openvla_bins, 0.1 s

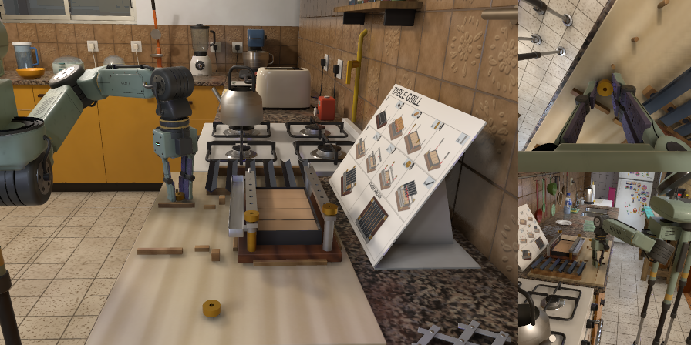R -185 44 972, -1 94 33, 78 -20 59, 23. Base. Camera 401, 1 -94 -34

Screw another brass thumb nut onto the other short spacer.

129 122 126 128 125 127 31 128 128 128
